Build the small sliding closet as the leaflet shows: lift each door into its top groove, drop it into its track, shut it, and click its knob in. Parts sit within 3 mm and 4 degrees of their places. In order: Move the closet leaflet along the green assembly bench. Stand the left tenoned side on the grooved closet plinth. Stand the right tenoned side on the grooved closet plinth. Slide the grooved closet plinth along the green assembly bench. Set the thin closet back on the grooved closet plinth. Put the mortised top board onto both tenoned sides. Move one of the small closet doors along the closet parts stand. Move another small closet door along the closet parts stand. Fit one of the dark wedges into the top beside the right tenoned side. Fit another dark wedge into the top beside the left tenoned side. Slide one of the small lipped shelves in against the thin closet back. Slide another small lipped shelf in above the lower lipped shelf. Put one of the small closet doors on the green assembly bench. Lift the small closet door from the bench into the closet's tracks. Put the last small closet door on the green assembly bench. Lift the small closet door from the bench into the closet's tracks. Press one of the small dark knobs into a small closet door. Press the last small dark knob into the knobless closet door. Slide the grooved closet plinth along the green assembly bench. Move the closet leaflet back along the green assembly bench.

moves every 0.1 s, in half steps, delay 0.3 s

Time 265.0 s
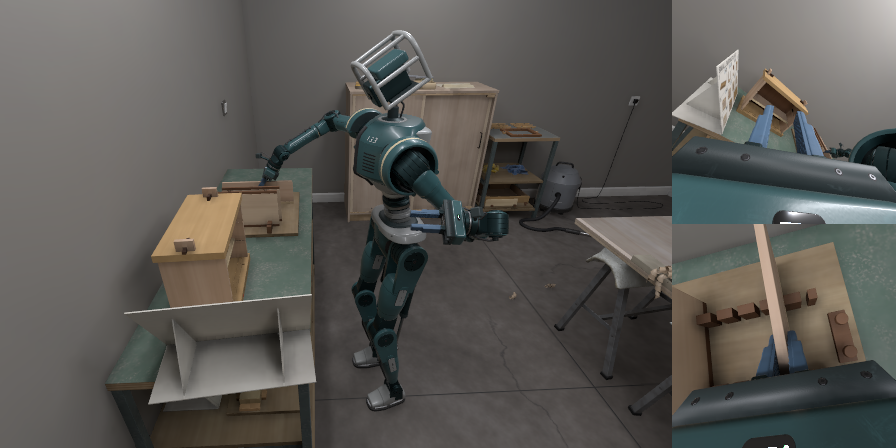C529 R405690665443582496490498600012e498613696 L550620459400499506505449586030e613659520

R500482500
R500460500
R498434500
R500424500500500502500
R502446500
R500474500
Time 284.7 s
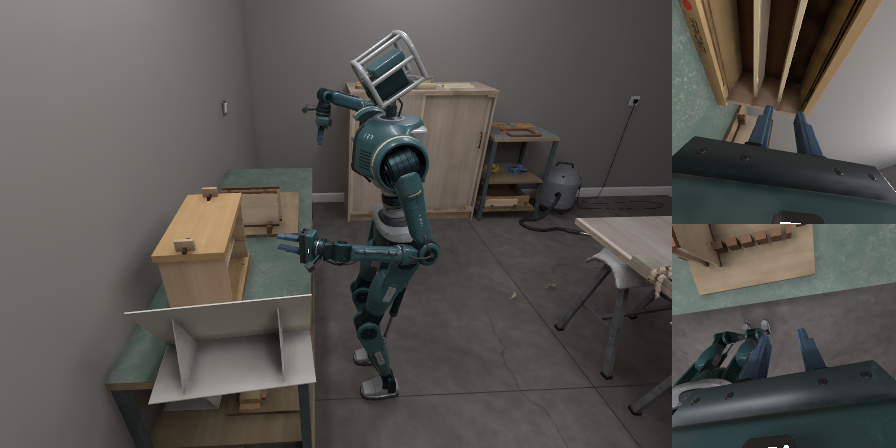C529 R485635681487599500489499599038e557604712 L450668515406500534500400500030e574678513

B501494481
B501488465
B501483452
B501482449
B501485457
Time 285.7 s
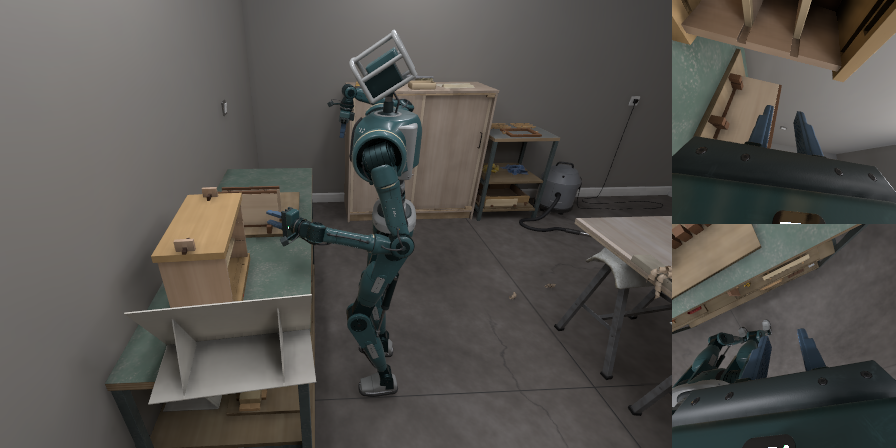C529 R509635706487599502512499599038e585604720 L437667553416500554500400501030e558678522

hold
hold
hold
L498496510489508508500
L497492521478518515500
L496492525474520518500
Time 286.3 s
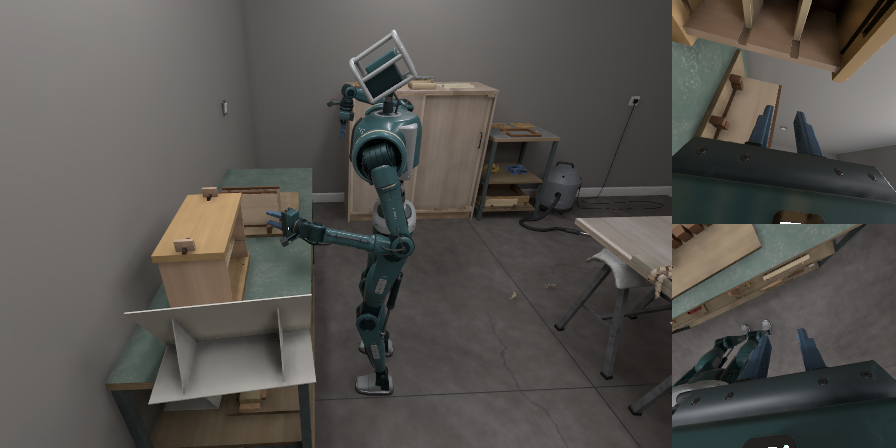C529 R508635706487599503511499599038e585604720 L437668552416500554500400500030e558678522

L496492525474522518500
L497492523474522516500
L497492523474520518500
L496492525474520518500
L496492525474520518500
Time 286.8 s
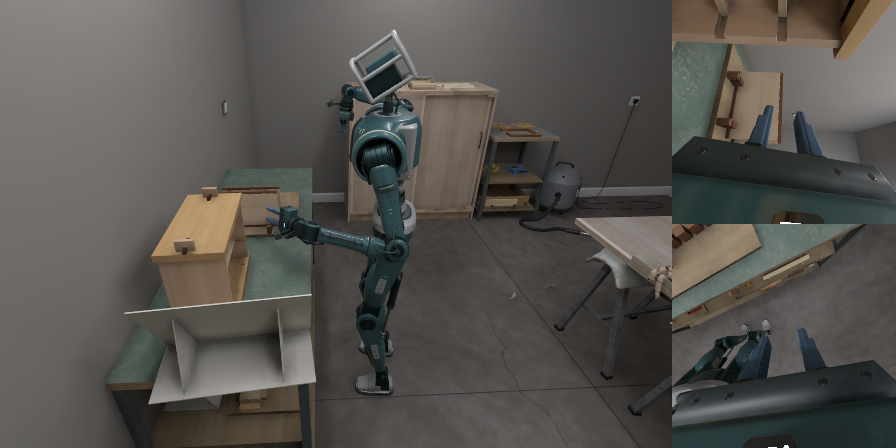C529 R508635706487599503511499599038e585604720 L437666557425501566514402517030e552678516

L497494523474520516500
L497494523474520516500
L497494523474522518500
L497494521474522518500
L497494521474520518500
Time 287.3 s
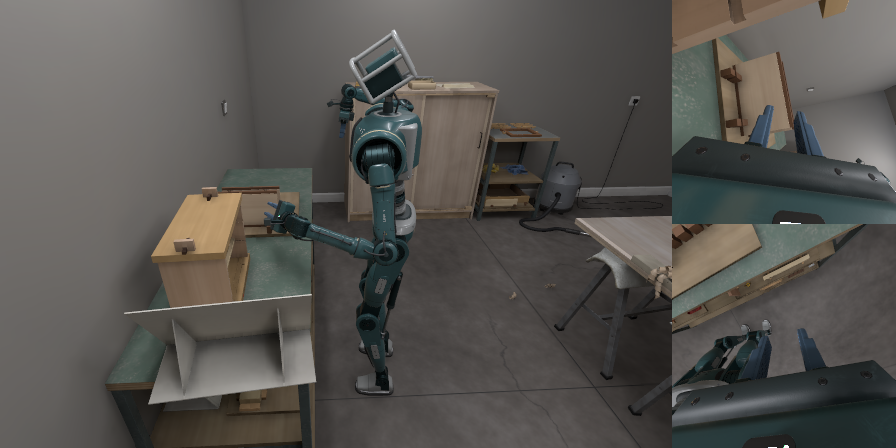C529 R508635706487599503511499599038e585604720 L436664563438508578535413536030e541677508

L497494523474520518500
L497494523474520516500
L497494521474520516500
L497496519474522518500
L497496519474522518500
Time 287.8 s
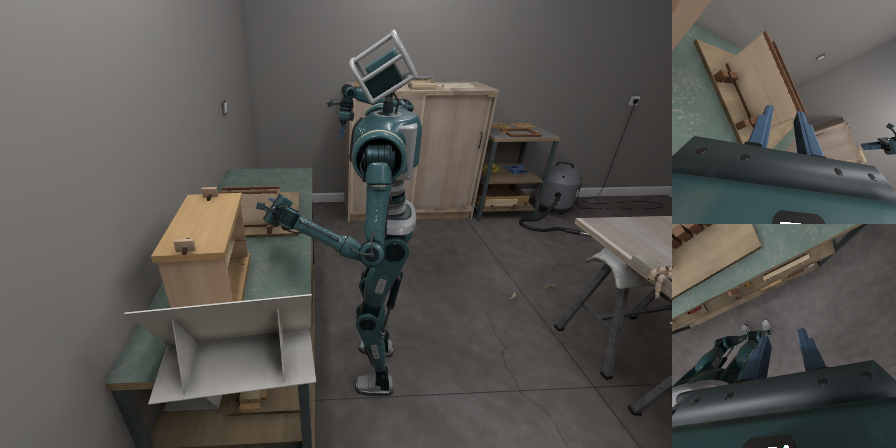C529 R508635706487599503511499599038e585604720 L435662570454520587559434546030e527674501

L495496521474520518500
L497496521474520516500
L497494519474520516500
L495494519474520518500
L495496519474520518500
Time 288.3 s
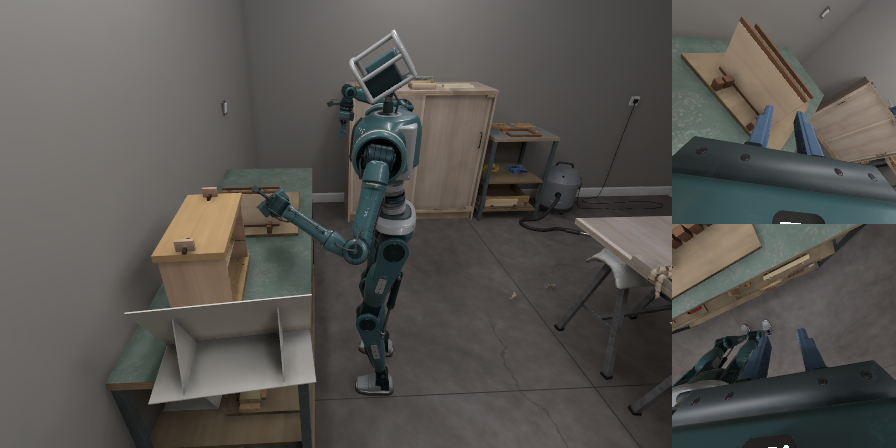C529 R508635706487599503511499599038e585604720 L434661575466534588576455547030e516670498

L495496519474522518500
L497496519476522518500
L495496519476520518500
L495494519476522518500
L495494519476522518500
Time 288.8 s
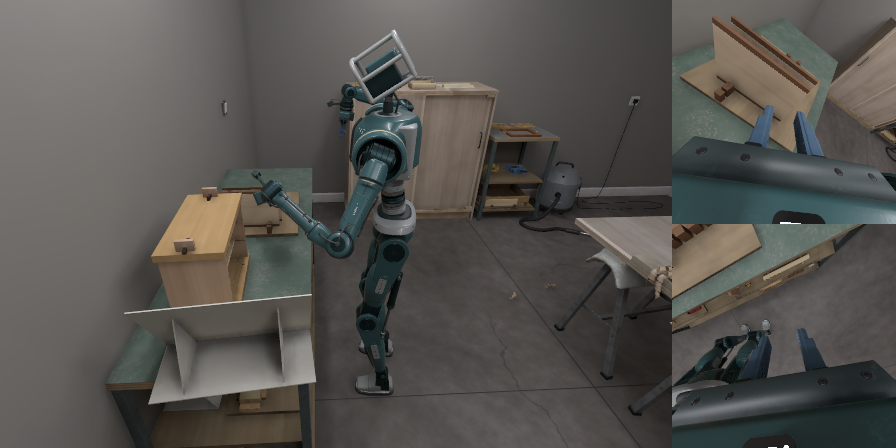C529 R508635706487599503511499599038e585604720 L432660581476550583590480538030e503664498

L495496519476522518500
L495496519477522520500
L494496517477522520500
L494496517478520517500
L496496511487512510500
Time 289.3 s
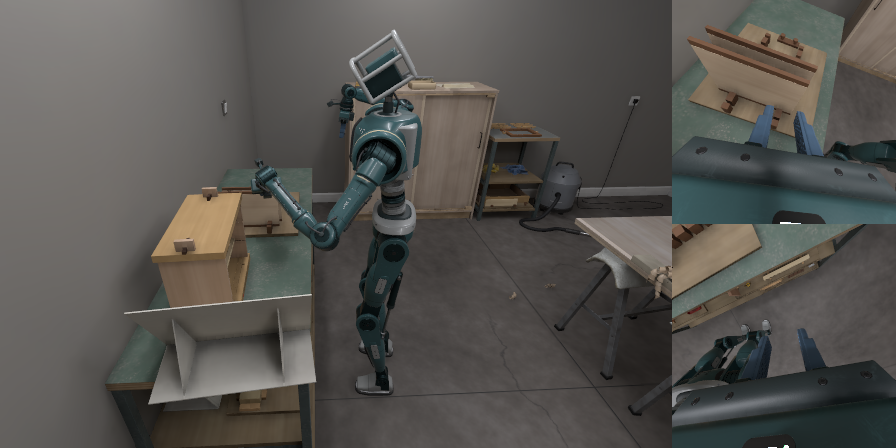C529 R508635706487599503511499599038e585604720 L431659586483565574598503520030e491657502

L498498502494504503500
hold
hold
L497498508491510507500
L494496517480520515500
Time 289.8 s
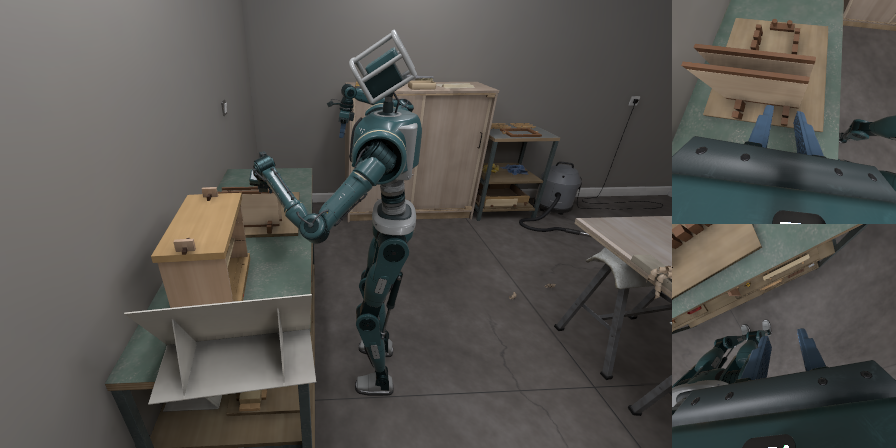C529 R508635706487599503511499599038e585604720 L430658589485574566599517504030e483653505

L493496519476522518500
L490496518477522520500
L490494518477524520500
L492494517476522518500
L492494517476522518500
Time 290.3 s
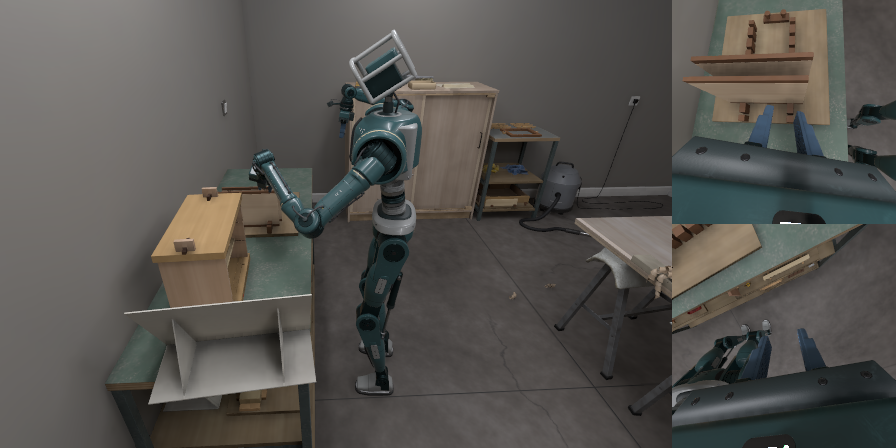C529 R508635706487599503511499599038e585604720 L429657592485580558596525490030e478649508

L493494519476522518500
L491494520477522520500
L490494518477524520500
L490494518478522517500
L491496520478522517500
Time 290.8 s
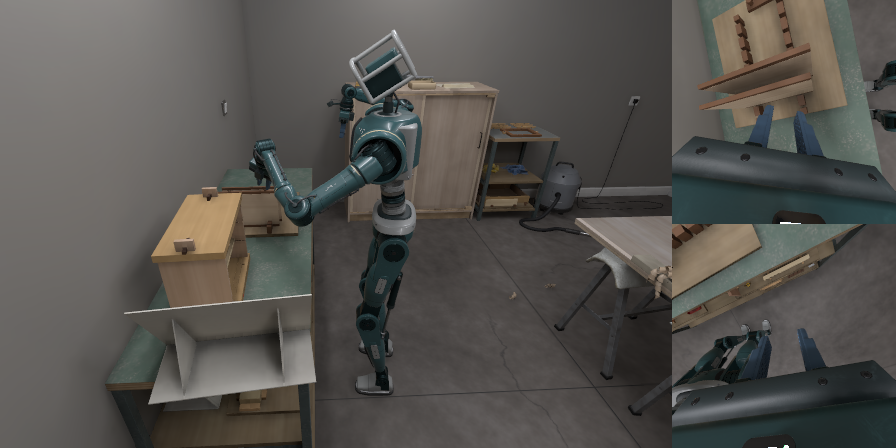C529 R508635706487599503511499599038e585604720 L426656597481589543586536463030e470641516

L491498522476522518500
L489500522476522518500
L489500524476522518500
L487502524476522518500
L487504524477522520500
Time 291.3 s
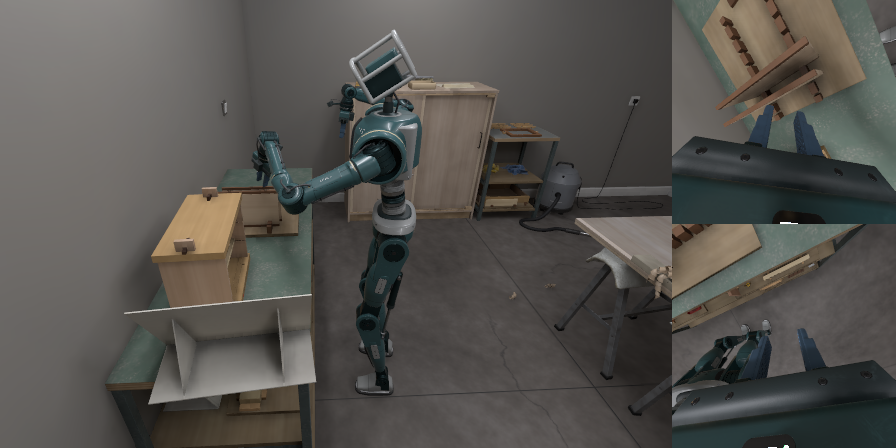C529 R508635706487599503511499599038e585604720 L424655602473592527568538437030e465634524

L490504526477522520500
L488506526476522518500
L488508528474522518500
L488508528474522518500
L488508530476520518500
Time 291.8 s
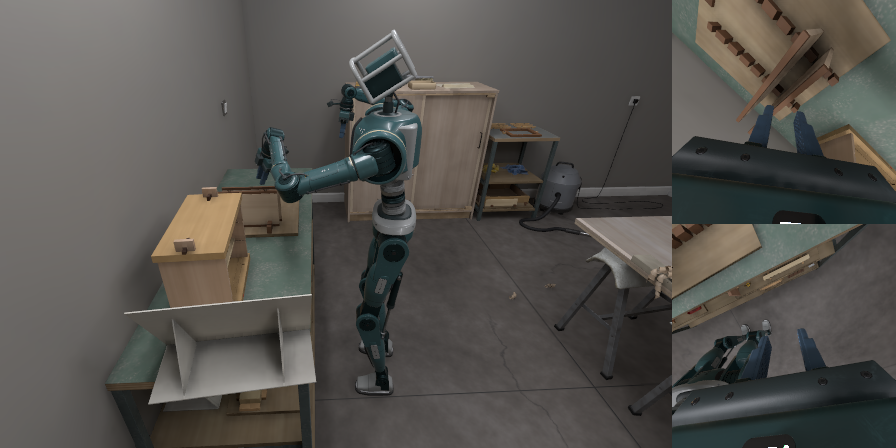C529 R508635706487599503511499599038e585604720 L420655609461591513546531417030e462628533

L488508530476520518500
L488508530476522518500
L488508528478522517500
L490508526480518515500
L492504517487512510500
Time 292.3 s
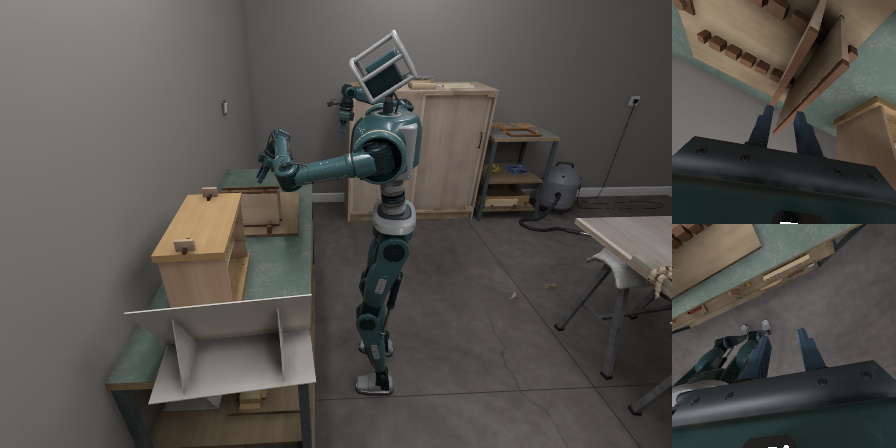C529 R508635706487599503511499599038e585604720 L417658617448585501523515404030e461623544

L497500508495506505500
hold
hold
hold
L494522489496502501500
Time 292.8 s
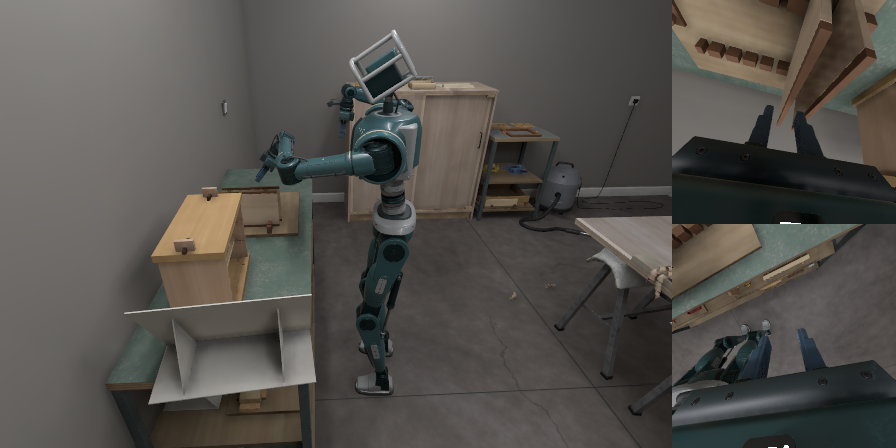C529 R508635706487599503511499599038e585604720 L414659623438579496508501400030e461621551

L483544478494502501500
L467556483
L454560491
L461552496
L473534498
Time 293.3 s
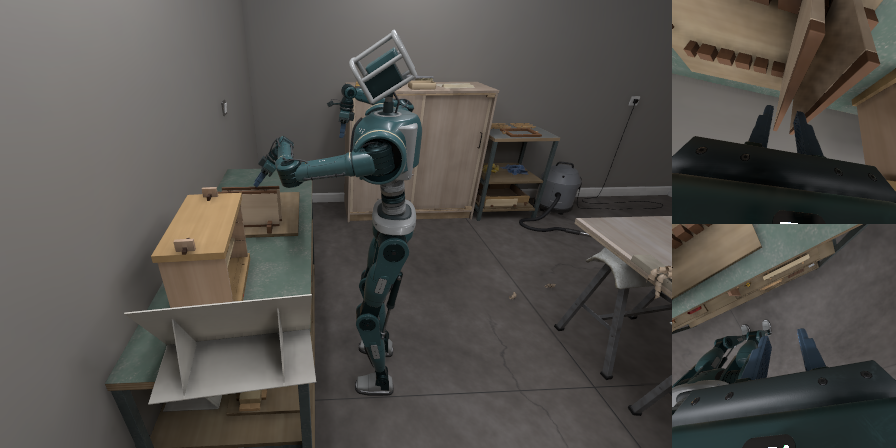C529 R508635706487599503511499599038e585604720 L412665620438578495507499400030e461623549

L488516500
L496504501
hold
L500500500500500500470
hold
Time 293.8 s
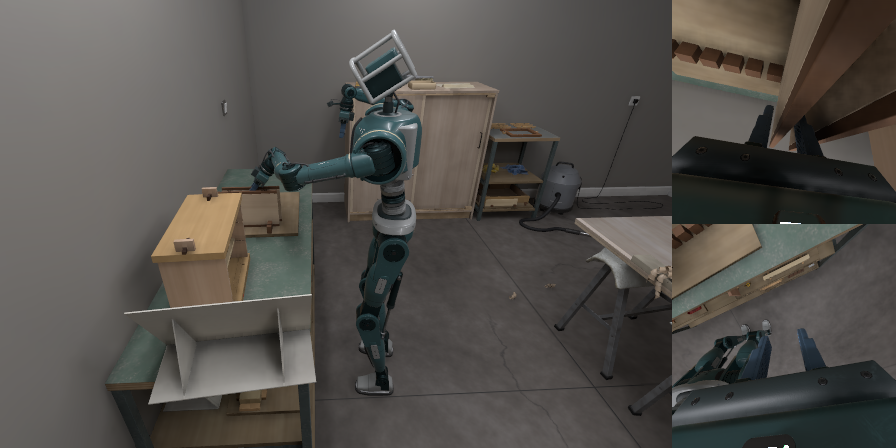C529 R508635706487599503511499599038e585604720 L404675619438578495507499400030e463627551

hold
hold
hold
hold
hold
hold
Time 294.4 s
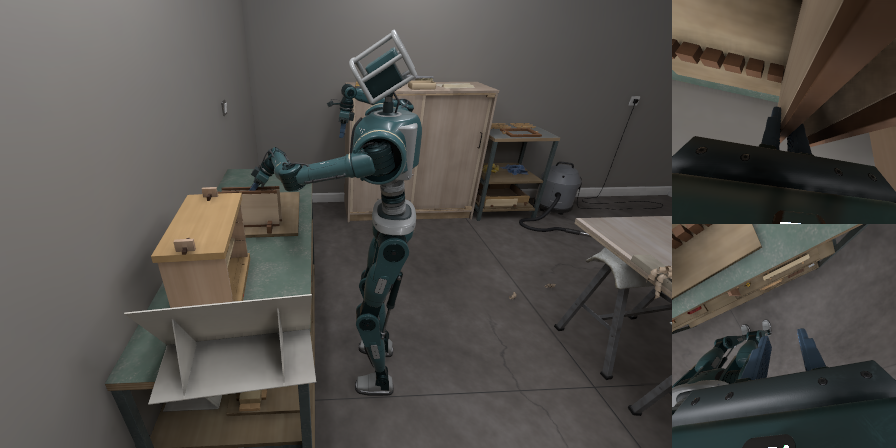C529 R508635706487599503511499599038e585604720 L404675619438578495507499400010e463627551

L500480498
L500458498
L500428498
L502408500
L502396500
L502396502
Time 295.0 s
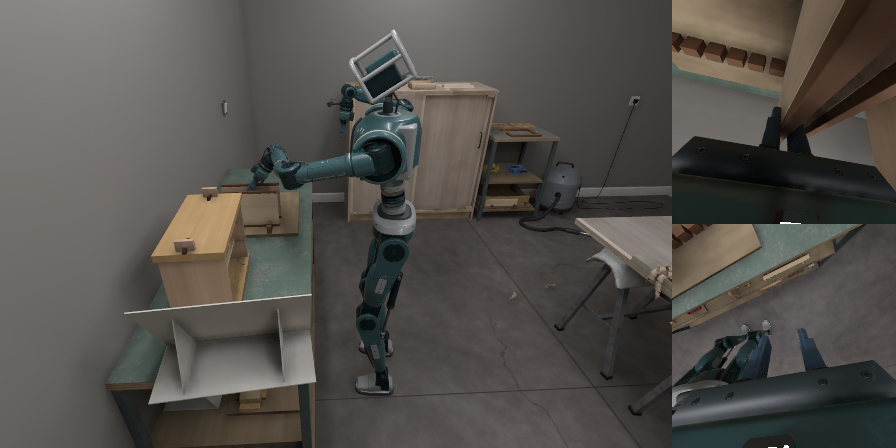C529 R508635706487599503511499599038e585604720 L404669619438578495507499400010e462625550

L500396502
L500398502
L500402500
L500412500
L500442500
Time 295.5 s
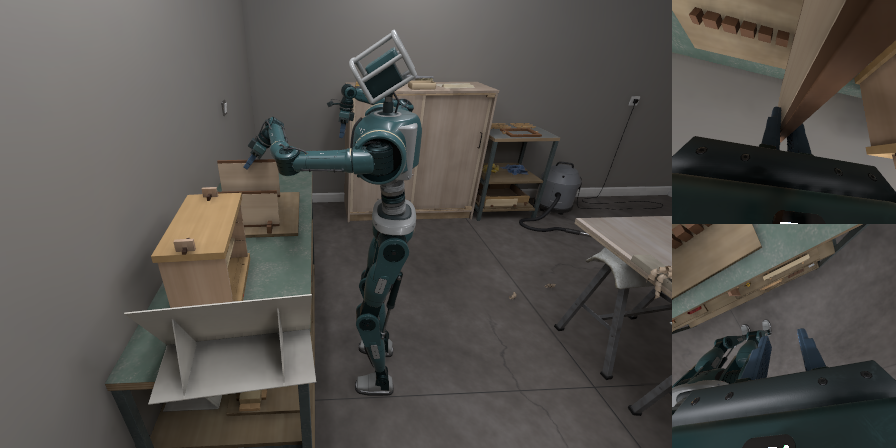C529 R508635706487599503511499599038e585604720 L404641619438578495507499400010e460612551

L500474500
L500492500
hold
hold
hold
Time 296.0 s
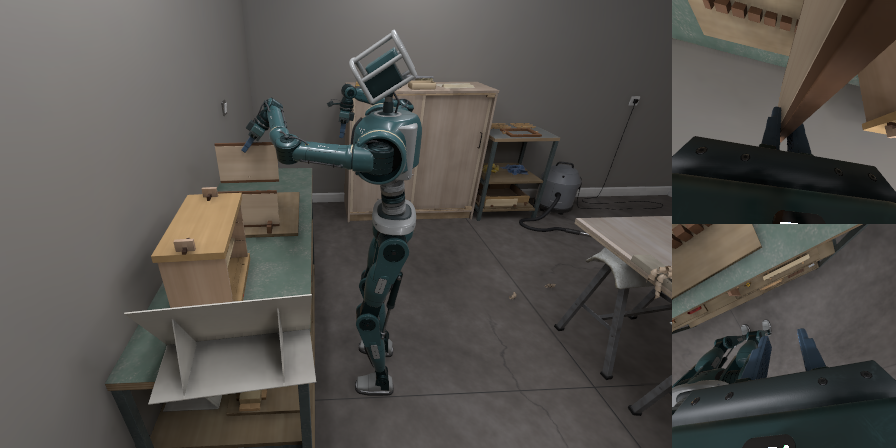C529 R508635706487599503511499599038e585604720 L404625619438578494507498400010e460602553

L527494464512496496500
L552488428521492491500
L561484410525490488500e492518392
L562484412525488488500e502500391
L562488416525488488500e511486383
L563486418525488488500e518494390
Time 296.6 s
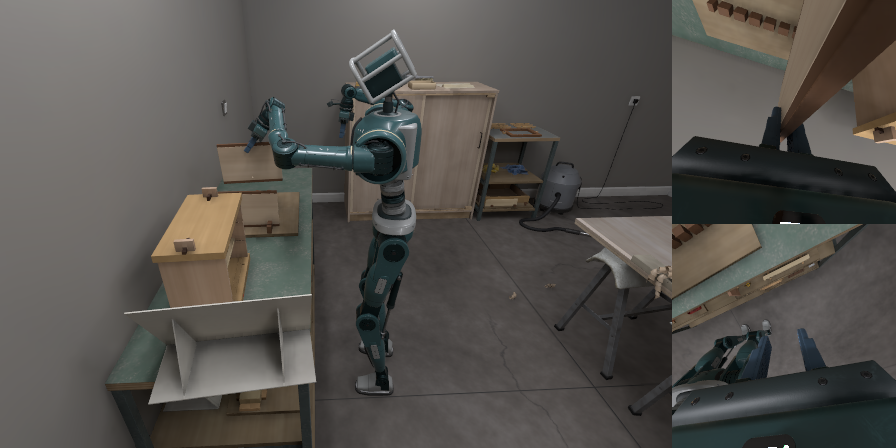C529 R508635706487599502511499599038e585604720 L410624612440580499510506401010e458604542

L564486414524488486500e528498389
L562488414524488486500e537494393
L561486418525488488500e544502399
L559488421522486487500e547510408
L553498423520482485500
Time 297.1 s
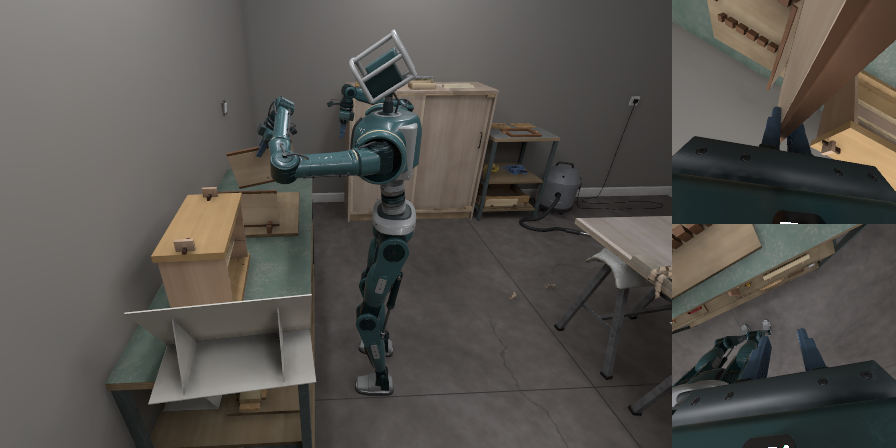C529 R508635706487599502511499599038e585604720 L427620588449585514522528407010e462604512

L546506427517480481500
L537514434513478480500
L531522439511474478500
L530526443509474476500
L530526443508474475500
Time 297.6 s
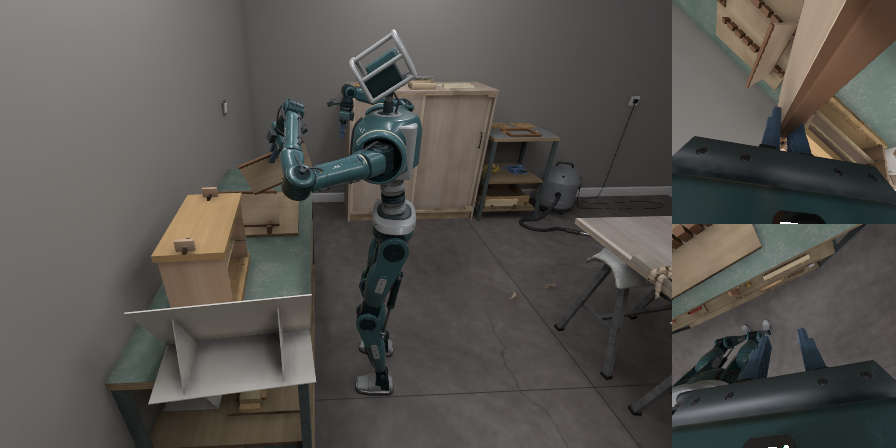C529 R508635705487599503511499599038e585604720 L442619567457587524540542418010e475606488

L528526443507472477500
L526526444507472477500
L526526444509474476500
L524528444511474476500
L516534445513476478500
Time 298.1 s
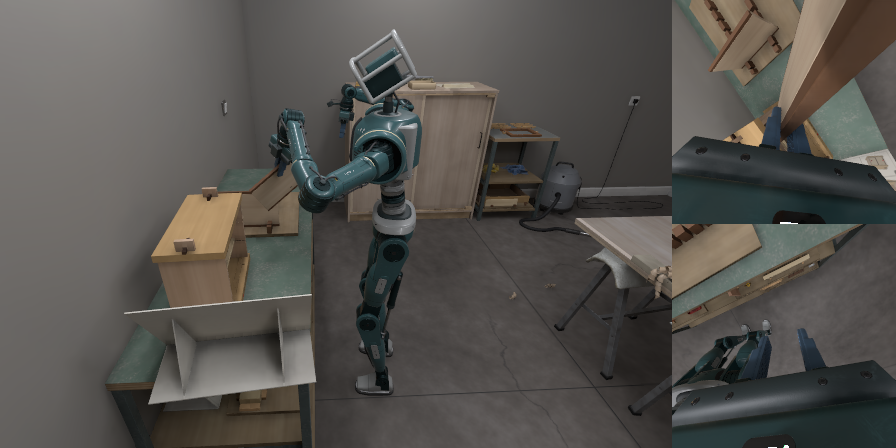C529 R508635706487599503511499599038e585604720 L450626550470593522567537436010e489609475

L508542446515476480500
L496552446520478483500
L486560445524480484500
L480564444526482484500
L478566445528482486500
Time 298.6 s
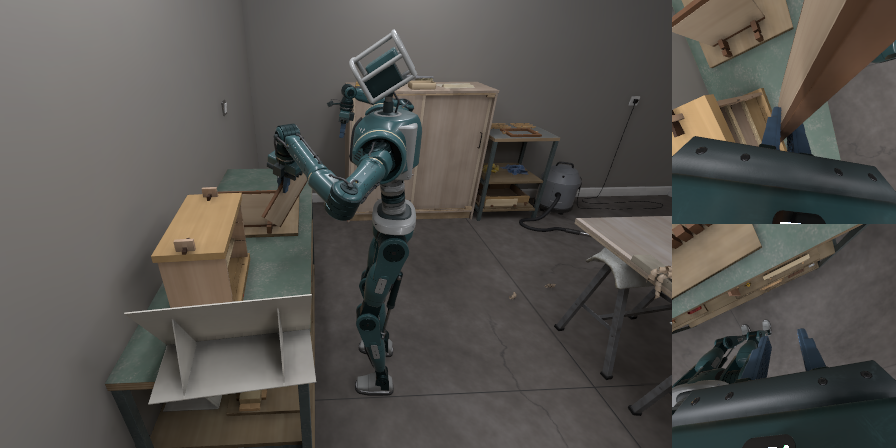C529 R508635706487599503511499599038e585604720 L455635535485595528587526458010e508608464

L476566445529482488500
L475566443526482486500
L476564445526482486500
L474566447526482486500
L474566445526482486500
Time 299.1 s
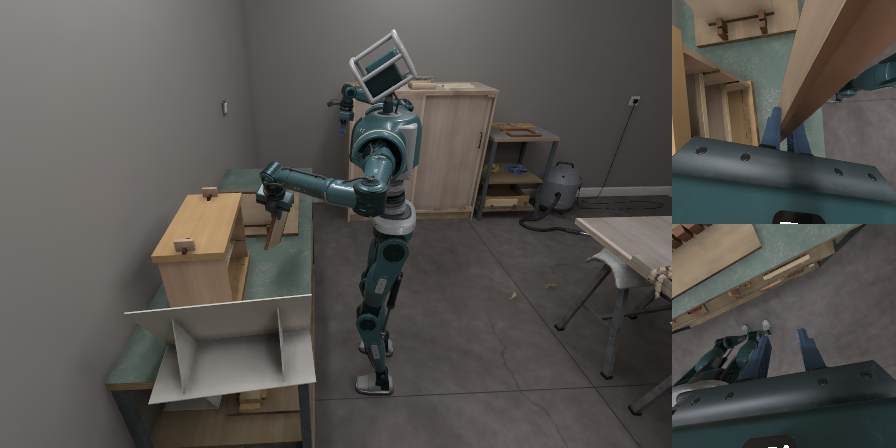C529 R508635706487599503511499599038e585604720 L450653520492587549596520481010e523604460

L476566445528482486500
L476564447526482486500
L479556453523484489500
L485536470515490492500
L494514487508494497500
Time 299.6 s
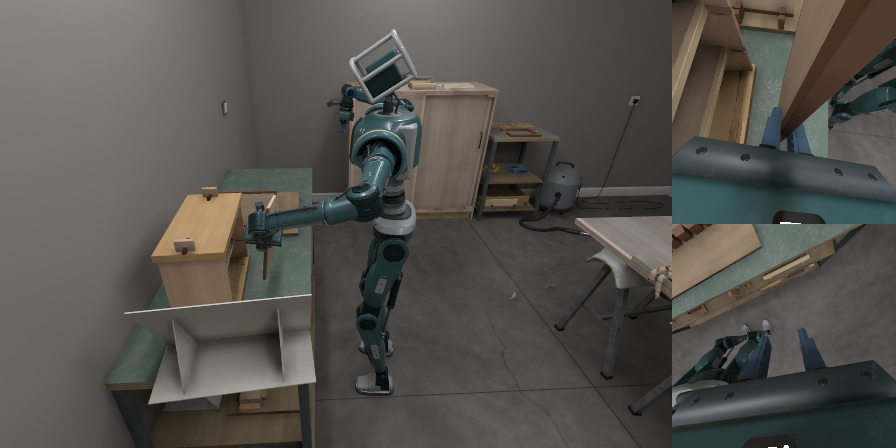C529 R508635706487599503511499599038e585604720 L443672504493572569600509501010e519609461

L499502496
hold
hold
hold
hold
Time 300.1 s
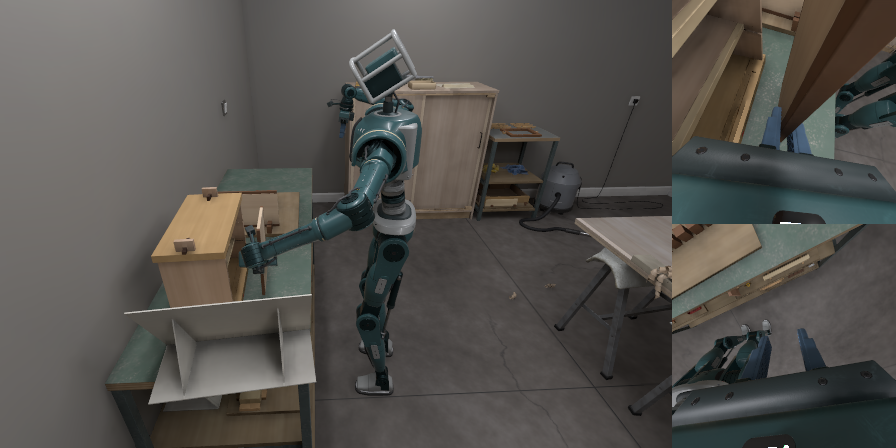C529 R508635706487599503511499599038e585604720 L440681497491563577599502511010e514615463

L500498502502500500500
L498496500
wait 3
E508500
E532500
E565500
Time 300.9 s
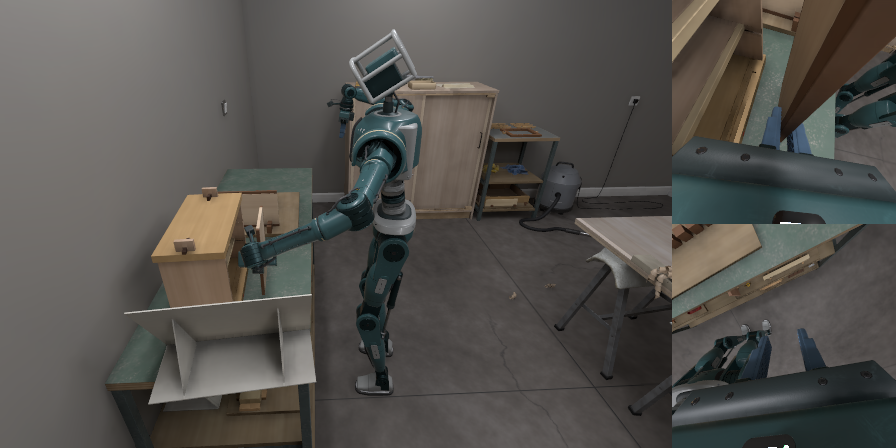C529 R508635706487599503511499599038e585604720 L440680497491563577599501511010e514615463

E596500
E613500
E612500
E593500
E560500
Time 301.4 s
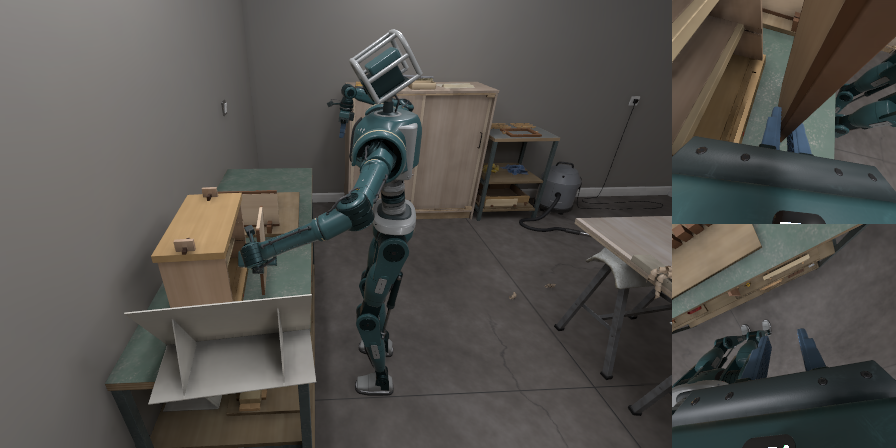C529 R508635706487599503511499599038e585604720 L440680497491563577599501511010e514615463

hold
hold
hold
hold
hold
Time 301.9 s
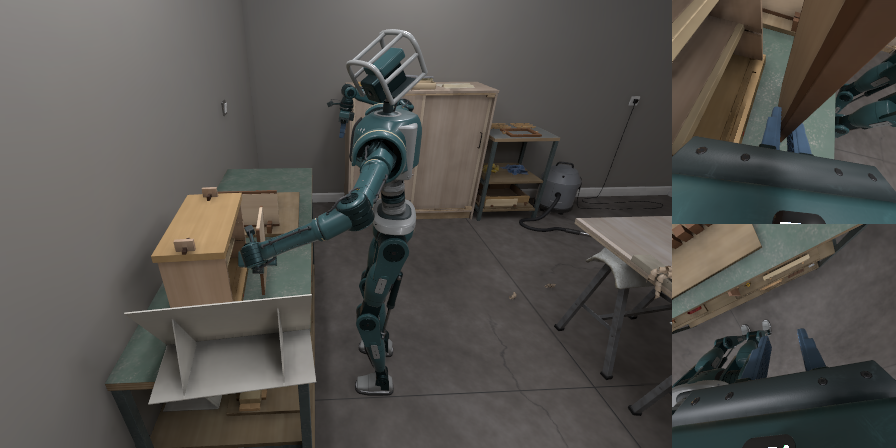C529 R508635706487599503511499599038e585604720 L440680497491563577599501511010e514615463

hold
L501516503504502498500
L502532504505502496500
L502530504
L502518501
hold
L500500500
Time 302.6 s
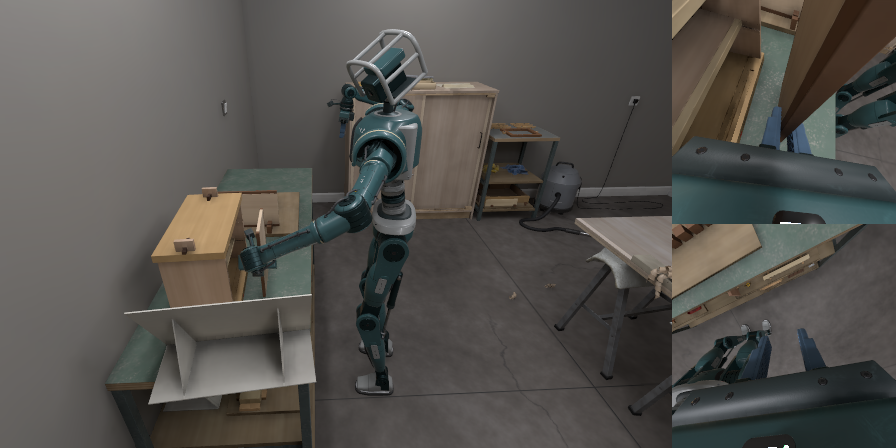C529 R508635706487599503511499599038e585604720 L440684498493562578600500510010e512618464

hold
hold
hold
L500498500502500501509
hold
L500500500
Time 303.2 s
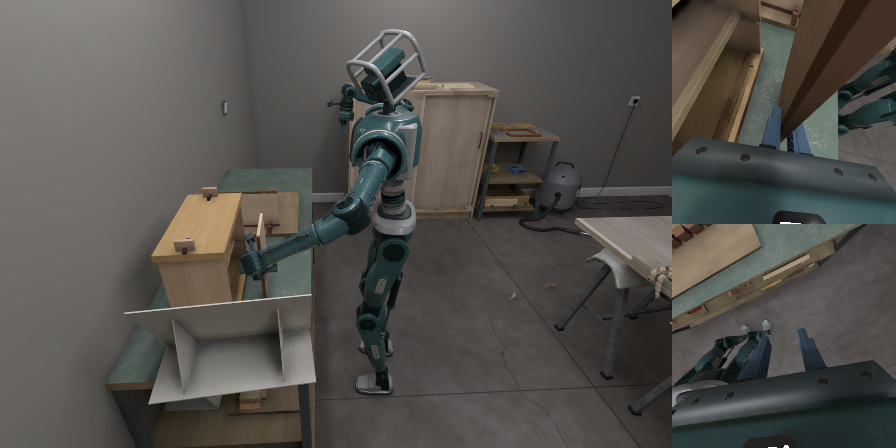C529 R508635706487599503511499599038e585604720 L440687498493562578600499510010e511619464

hold
hold
L500500500500500500510
L500500500500500500503
hold
hold
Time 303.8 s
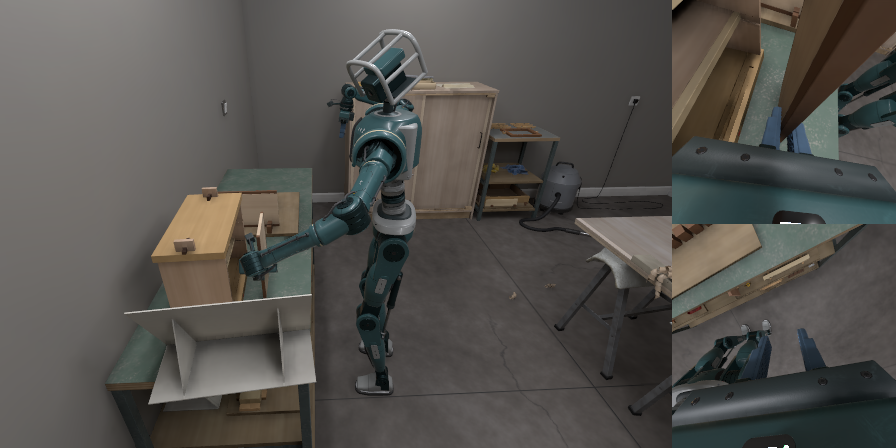C529 R508635706487599503511499599038e585604720 L440686498492562578600500510010e511619464

hold
hold
L502500501498500499504
hold
L500500500
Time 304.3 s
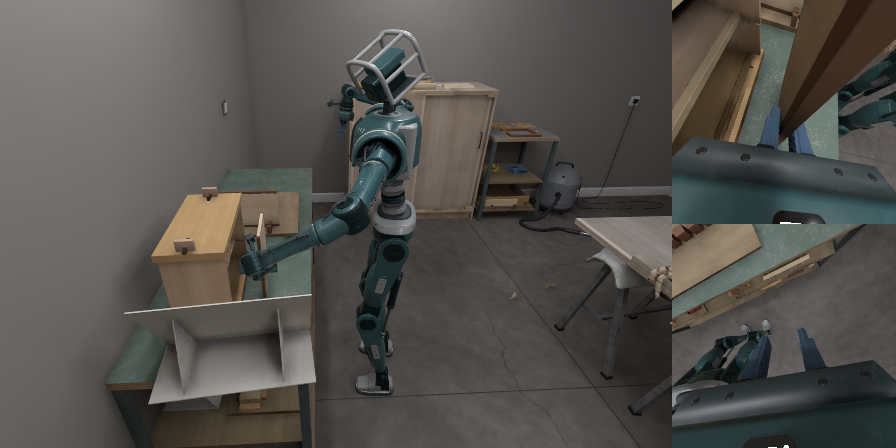C529 R508635706487599503511499599038e585604720 L440686498492562578600500510013e511619464

hold
hold
hold
L500500500500500500521
hold
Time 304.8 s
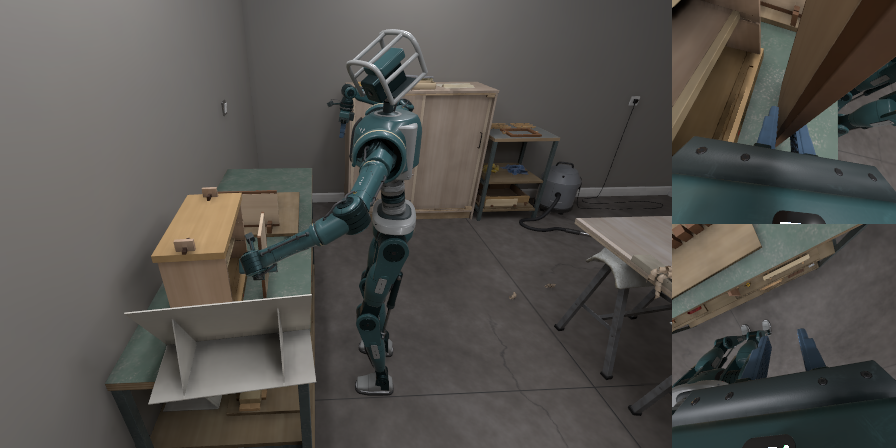C529 R508635706487599503511499599038e585604720 L440686498493562578600499510017e511619464

hold
hold
hold
hold
hold
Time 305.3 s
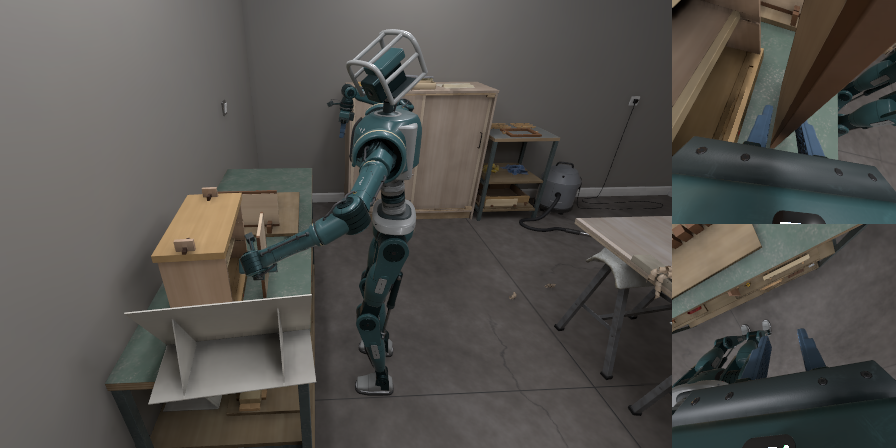C529 R508635706487599503511499599038e585604720 L440686498493562578600499510036e511619464

hold
hold
hold
L500502500
hold
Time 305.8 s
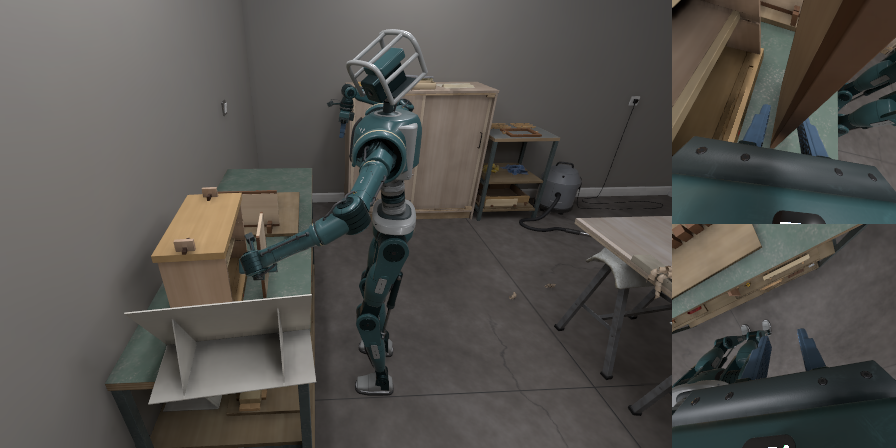C529 R508635706487599503511499599038e585604720 L440686498493562578600499510038e511619464

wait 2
L501484479
L504466455
L506450436
L512438427502500501500
L520424440503498502500
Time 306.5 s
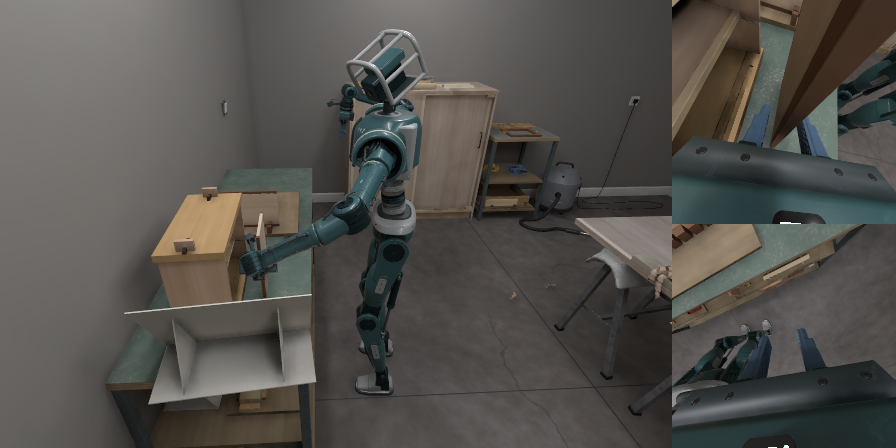C529 R508635706487599503511499599038e585604720 L440685496493562578600499510038e511619464

L532416463503496502500
L550418479500498500500
L564428488497500498500
L578444491490506494500e570434493
L588456495486510492500e567442499
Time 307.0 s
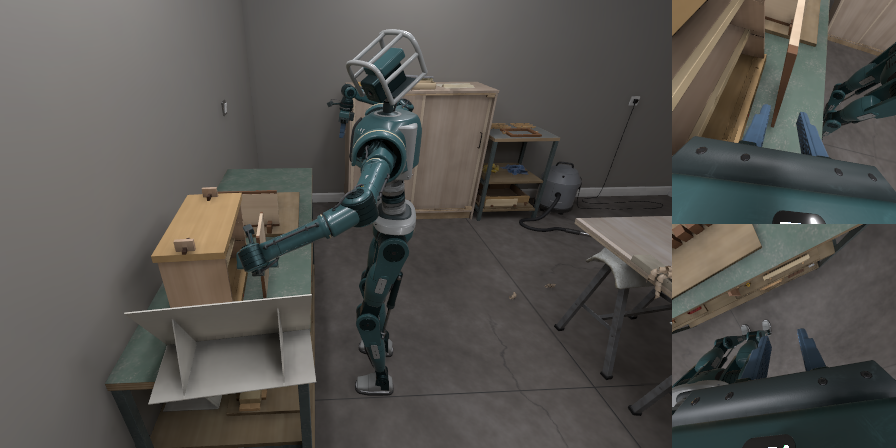C529 R508635705487599503511499599038e585604720 L445667481491561579599500512038e518610461

L566446510498504496500
L536436525510498504500
L515454521511498505500
L506480509
L502494504
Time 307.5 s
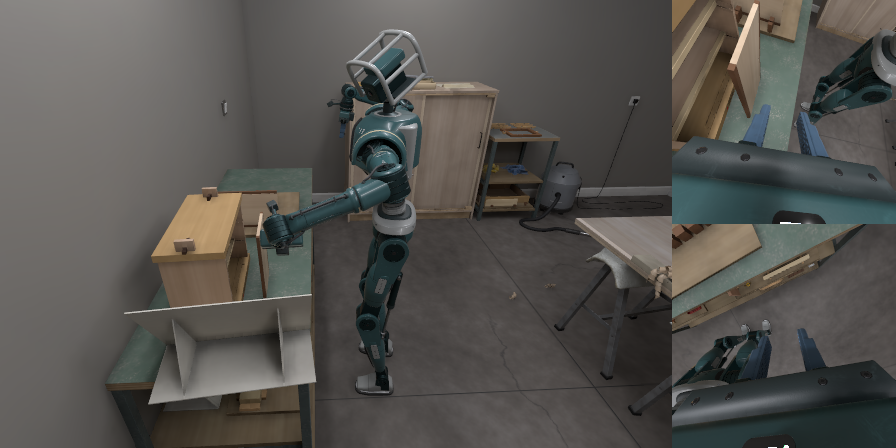C529 R508635706487599503511499599038e585604720 L465650479495566575600497509038e536593460

hold
hold
hold
hold
B497502505
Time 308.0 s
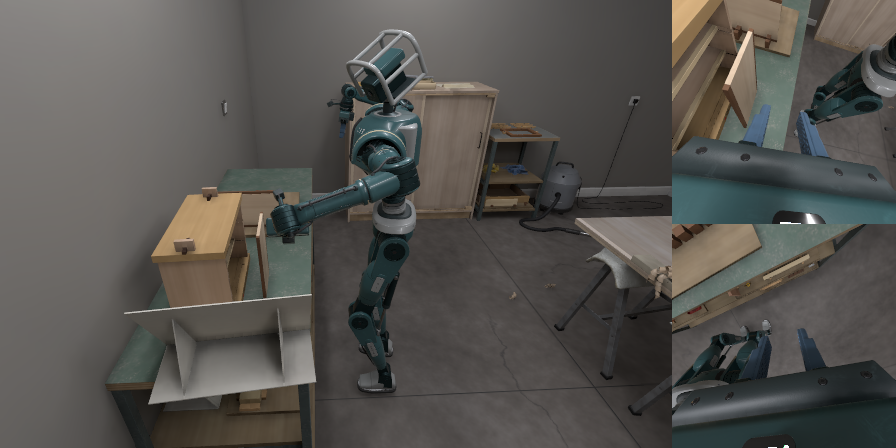C529 R508635706487599503511499599038e585604720 L467644483493562578600499510038e541590461

B490506519
B481510537
L503500495502500501500 B475513549
B474514550
B479512540
B487507524
